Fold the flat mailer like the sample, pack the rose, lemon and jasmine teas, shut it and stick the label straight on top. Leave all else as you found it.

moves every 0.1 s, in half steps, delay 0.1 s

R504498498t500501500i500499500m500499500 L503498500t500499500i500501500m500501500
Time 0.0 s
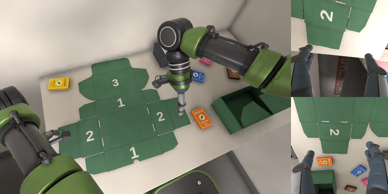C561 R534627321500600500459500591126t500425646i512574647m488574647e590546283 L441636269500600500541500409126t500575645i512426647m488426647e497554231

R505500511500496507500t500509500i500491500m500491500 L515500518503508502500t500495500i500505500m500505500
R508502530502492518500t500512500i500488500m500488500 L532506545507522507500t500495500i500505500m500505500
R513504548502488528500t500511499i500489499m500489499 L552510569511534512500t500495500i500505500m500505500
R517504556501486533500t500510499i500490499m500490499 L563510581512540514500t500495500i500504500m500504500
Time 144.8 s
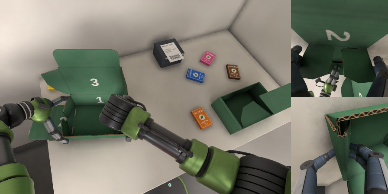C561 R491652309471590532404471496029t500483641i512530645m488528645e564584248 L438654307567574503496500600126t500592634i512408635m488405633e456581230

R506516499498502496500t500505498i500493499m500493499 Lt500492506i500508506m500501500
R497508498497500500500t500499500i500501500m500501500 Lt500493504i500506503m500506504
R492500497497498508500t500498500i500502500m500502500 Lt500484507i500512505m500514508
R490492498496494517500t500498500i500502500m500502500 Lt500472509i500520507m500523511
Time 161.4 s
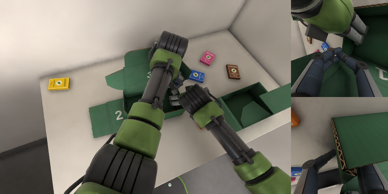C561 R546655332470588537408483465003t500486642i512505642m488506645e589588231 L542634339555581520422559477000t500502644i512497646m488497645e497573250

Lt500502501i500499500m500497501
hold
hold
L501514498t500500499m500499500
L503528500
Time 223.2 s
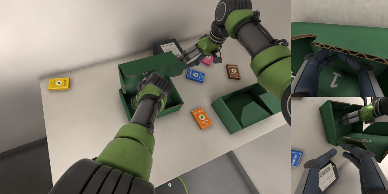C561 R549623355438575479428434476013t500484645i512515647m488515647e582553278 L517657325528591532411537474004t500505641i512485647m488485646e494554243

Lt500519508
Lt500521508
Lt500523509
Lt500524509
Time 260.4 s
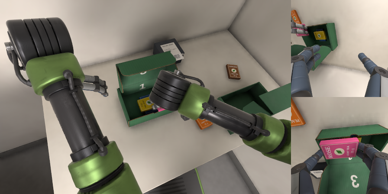C561 R531630318489596527407500464082t500451645i512550646m488550646e599570260 L464608310531593519407534488097t500558645i512444647m488444647e505571229

hold
hold
hold
hold
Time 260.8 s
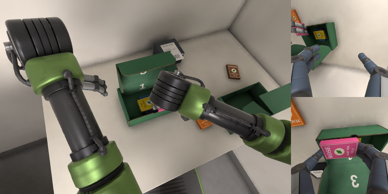C561 R531630318489596527407500464082t500451645i512550646m488550646e599570260 L464608310531593519407534488097t500558645i512444647m488444647e505571228

hold
R503500500 L503498500
hold
hold
hold
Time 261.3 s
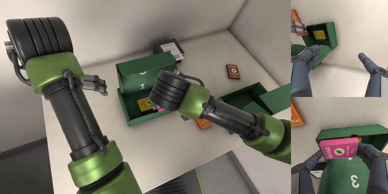C561 R531630318489596527407500464082t500451645i512550646m488550646e599570260 L464608310531593519407534488097t500558645i512444647m488444647e505571228

R472502512
R444510524
R424522535
R425536533
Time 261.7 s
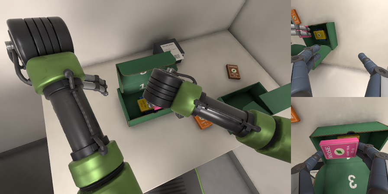C561 R524632322489596527407500464082t500451645i512550646m488550646e591569264 L465608310531593519407534488097t500558645i512444647m488444647e505571229

R446556525
R468572514
R488570506
R499554502
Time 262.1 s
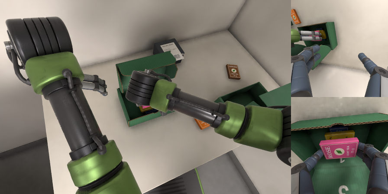C561 R516643326490596527407500464082t500451645i512550646m488550646e581565268 L464608310531593519407534488097t500558645i512444647m488444647e505571228

R502530501
hold
R501502498
hold
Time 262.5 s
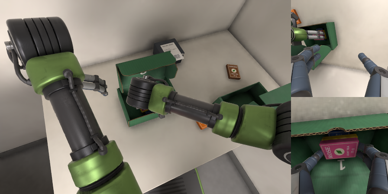C561 R516647326489596527407500464083t500450645i512551646m488551647e579565269 L464608310531593519407534488097t500558645i512444647m488444647e505571228

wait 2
Rt500508500i500493500m500493501
Rt500503500i500498500m500498500
Rt500499500i500501500m500501500
Rt500498500i500502500m500502500
Rt500497500i500503500m500503500
Rt500496500i500504500m500504500
Rt500493500i500505500m500505500
Rt500495500i500503500m500502500
hold
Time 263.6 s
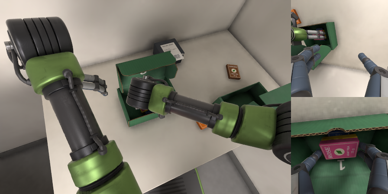C561 R516647326489596527407500464095t500444645i512556646m488556647e579565269 L464608310531593519407534488097t500558645i512444647m488444647e505571228

hold
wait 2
R504454498t500509500i500490500m500492500 L500502514497492493500t500491500i500507500m500508500
R512414494t500513500i500487500m500488500 L499504533495482487500t500487500i500511500m500512500
R544400480502502501500t500513500i500487500m500488500 L497506547494474481500t500487500i500511500m500512500
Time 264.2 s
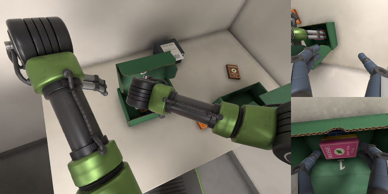C561 R516643326489596527407500464088t500447645i512552646m488552647e582566268 L464608311532593519408535485089t500553645i512447647m488448647e503571231

R580418466500504503500t500512500i500487500m500488500 L496506551494472481500t500488500i500511500m500512500
R607434456503510510500t500512500i500487500m500488500 L496506551494472481500t500488500i500511500m500512500
R614438453506516516500t500512500i500488500m500488500 L497504549494472481500t500488500i500512500m500512500
R602434459508522523500t500512500i500488500m500488500 L497504549494472481500t500488500i500512500m500512500
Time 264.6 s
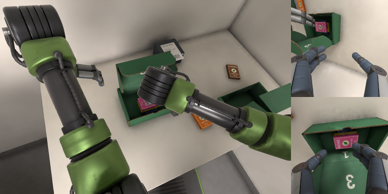C561 R529629321487595529406497467057t500463645i512536646m488537647e600570259 L463610320540589521416545469059t500537645i512461647m488463647e497571242

R588432469509526529500t500512500i500489500m500488500 L497506549494470481500t500488500i500512500m500512500
R575434480511530532500t500504499i500497500m500497499 L499508550494470481500t500493500i500513500m500511500
R570440491510532534500t500514496i500489498m500489497 L499508550495470479500t500495500i500506500m500505500
R567452508509534533500t500502500i500499500m500498500 L500506552499472480500t500499500m500501500
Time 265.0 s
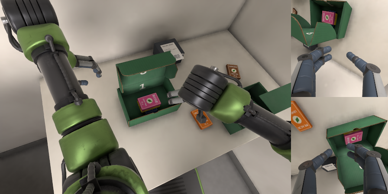C561 R543618316476590537404482481035t500474645i512526646m488527646e618570250 L463611329546585525429552453032t500525645i512475647m488476647e492569251

R568464528506536529500t500511497i500491498m500491498 L503506551501472481500t500494499i500504499m500504499
R569478548503540524500t500497502i500501501m500500501 L509506550501472481500t500498500i500503500m500502500
R570488564501542523500t500504500i500496500m500497500 L510508549501472481500t500495499i500505499m500504499
R569496573500542524500t500494502i500503501m500503501 L513506548501472478500t500501500i500501500m500500501
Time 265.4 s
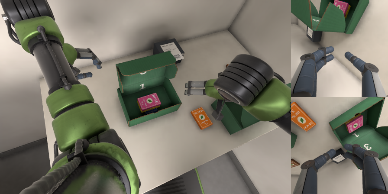C561 R555612321470584545406466501022t500481644i512520646m488520645e623569244 L464612338551579533444560443026t500521645i512479647m488479646e488567257

R569500576500540524500m500502501 L514508546501472478500m500499500
R568500577502538528500i500503501 L515506545498470479500t500502501i500499500m500499500
R569500576504536530500 L517506542495472479500
R567500574507534532500 L520504541495472479500
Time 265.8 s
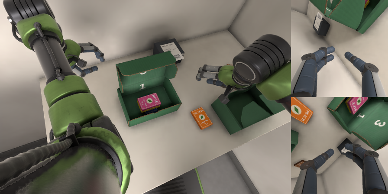C561 R566612335469579553415451522029t500477645i512522646m488522646e619569240 L466614347554573542463565434026t500522645i512479647m488479646e486566261

R566500573510532534500 L523506541493474478500
R560500572515530535500 L523506541492474480500
R553500567517530534500 L523506541491474479500
R545502564521528532500 L524504539488474479500
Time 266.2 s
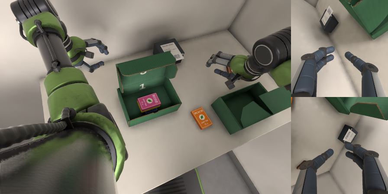C561 R577612348464569563432434533029t500476645i512523647m488522646e615569238 L470615354556568547482566427026t500522646i512479646m488479646e484564266

R539502562524526532500 L524504539488474479500
R532502562527526531500 L526504540485474480500
R527502563528526530500 L526506540485476480500
R523502568525528530500 L526504540488474479500
